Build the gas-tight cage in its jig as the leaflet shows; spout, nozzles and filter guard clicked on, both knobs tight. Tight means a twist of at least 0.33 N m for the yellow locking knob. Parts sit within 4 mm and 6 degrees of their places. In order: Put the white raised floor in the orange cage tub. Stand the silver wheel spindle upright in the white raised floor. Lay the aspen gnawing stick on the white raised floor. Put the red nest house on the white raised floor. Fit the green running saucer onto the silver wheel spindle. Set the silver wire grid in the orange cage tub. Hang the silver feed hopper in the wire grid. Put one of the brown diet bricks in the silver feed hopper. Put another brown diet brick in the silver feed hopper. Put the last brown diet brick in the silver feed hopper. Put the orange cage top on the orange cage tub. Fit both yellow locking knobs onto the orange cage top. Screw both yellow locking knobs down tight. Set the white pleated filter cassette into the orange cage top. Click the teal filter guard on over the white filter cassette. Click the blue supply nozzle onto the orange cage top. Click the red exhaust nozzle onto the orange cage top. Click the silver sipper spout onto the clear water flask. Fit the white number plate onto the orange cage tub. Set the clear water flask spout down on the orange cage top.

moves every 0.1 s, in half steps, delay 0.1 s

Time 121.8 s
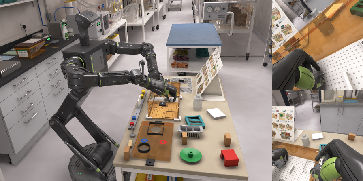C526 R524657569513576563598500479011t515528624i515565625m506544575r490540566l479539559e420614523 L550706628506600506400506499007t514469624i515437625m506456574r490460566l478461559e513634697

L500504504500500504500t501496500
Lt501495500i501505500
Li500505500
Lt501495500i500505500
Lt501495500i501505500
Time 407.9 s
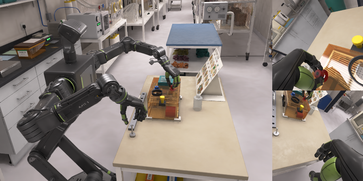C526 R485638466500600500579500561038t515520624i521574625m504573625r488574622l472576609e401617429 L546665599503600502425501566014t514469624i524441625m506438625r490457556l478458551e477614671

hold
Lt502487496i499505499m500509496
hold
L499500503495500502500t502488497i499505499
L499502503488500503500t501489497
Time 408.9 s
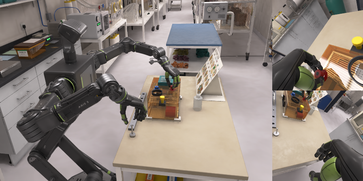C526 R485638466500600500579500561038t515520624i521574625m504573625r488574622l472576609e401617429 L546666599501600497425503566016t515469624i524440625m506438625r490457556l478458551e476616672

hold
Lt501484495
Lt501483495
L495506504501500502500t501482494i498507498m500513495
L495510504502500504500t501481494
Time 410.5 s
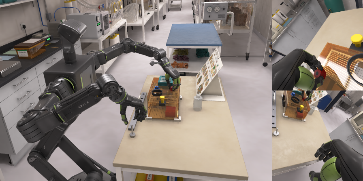C526 R485638466500600500579500561038t515520624i521574625m504573625r488574622l472576609e401617429 L546668599499600498425500567015t514469624i524441625m505437625r490457556l478458551e477616671

hold
L498494501
hold
Lt502483494i499506498m501512495
Lt501487496i499505499m501509497
Lt500495499i500502500m500503499
Lt500501500i500499500m499499500
Lt500503500i500497500m499497500
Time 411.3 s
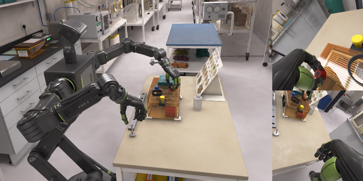C526 R485638467500600500579500561038t515520624i521574625m504573625r488574622l472576609e401617429 L546668599499600497425501567016t515470624i524440626m506437625r490457556l478458551e477616671

Lt500505500i500495500m499495500
L498498501t500507500i500489500m500492500r500502504l501502502
Li500491500m501495500r500501504l500501503
Lt500503500r500502507l501502506
hold
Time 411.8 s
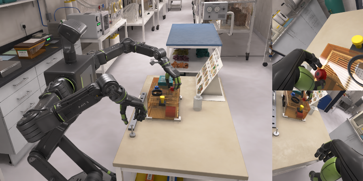C526 R485638466500600500579500561038t515520624i521574625m504573625r488574622l472576609e401617429 L546667599500600497425502567033t515477624i524430625m505429625r490459559l478460553e477616671

Lr500500504l500500503
L498496501r500500502l500500502
L498484501r500500502l500500502
L498468501
L495448504r500500502e496476500
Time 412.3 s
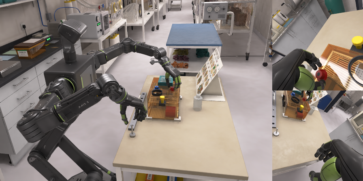C526 R485638466500600500579500561038t515520624i521574625m504573625r488574622l472576609e401617429 L546666599499600497425501567034t515478624i524429625m506429625r490459565l478461559e477616671

L487430510502504499500
L462420523502512499500
L438420538502520499500
L424430551502524499500
L415442555503528501500
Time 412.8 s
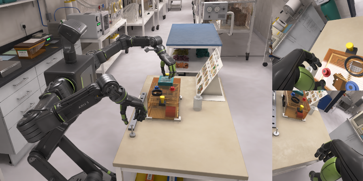C526 R485638466500600500579500561038t515520624i521574625m504573625r488574622l472576609e401617429 L537647605500600498433502574034t515478624i524429625m506429625r490459566l478461559e471612676

L413456556503530503500
L419466554503528501500
L437484541501520502500
L459500525501514502500
L481504511
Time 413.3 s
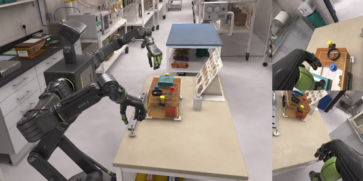C526 R485638467500600500579500561038t515520624i521574625m504573625r488574622l472576609e401617429 L517639618500600500452500588034t515478624i524429625m506429625r490459566l478461559e455616686

hold
hold
hold
hold
L496498500
hold
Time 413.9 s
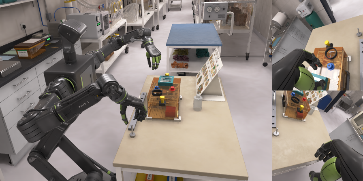C526 R485638467500600500579500561038t515520624i521574625m504573625r488574622l472576609e401617429 L517639619499600500453500588034t515478624i524429625m506429625r490459566l478461559e455616686

L496498500
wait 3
Rt500499500i500501500
Rt500493501i501509502m500505501r500495498l500499500
Rt500481502i501517502m501516502r501480486l503485497
Rt500473500i502527500m502527501r502469467l505470483
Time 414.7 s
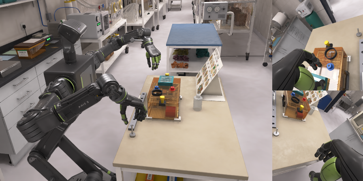C526 R485638467500600500579500561041t515519624i521576626m504574626r488573622l472576609e401617429 L516639619499600500452500588034t515478624i524429625m506429625r490459566l478461559e455616686

Rt500475497i502524497m502527499r502472453l507465462
Rm501518498r502487460l504479456
Rr501497477l502492471
Rl500500489
Rl500500498
